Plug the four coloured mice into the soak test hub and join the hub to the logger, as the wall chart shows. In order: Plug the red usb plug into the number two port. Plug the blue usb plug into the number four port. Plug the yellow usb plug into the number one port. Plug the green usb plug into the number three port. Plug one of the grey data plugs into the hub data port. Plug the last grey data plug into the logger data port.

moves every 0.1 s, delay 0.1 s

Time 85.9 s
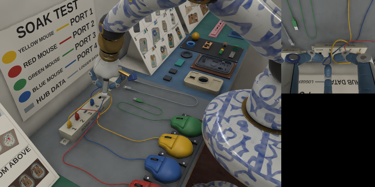C540 R472638419482598510414489449026t500479632i519511633m482510633e526528363

R543510530503500504500i500499500
R542511529503500504500i500500501
R538517527503500504500
R533525524503500503500
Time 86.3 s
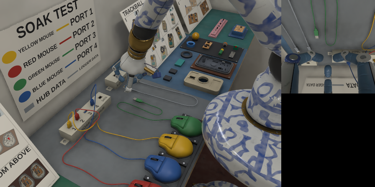C540 R489642432475596514415485449026t500479632i518510632m482510633e532520377

R524534516
R515539508
R506536503
R501528501
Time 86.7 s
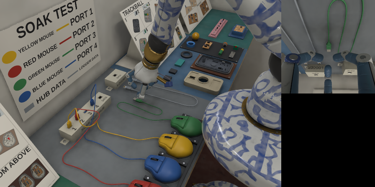C540 R498657438473595516415484449026t500479632i518510633m482510633e532523394

R500516500
hold
hold
hold
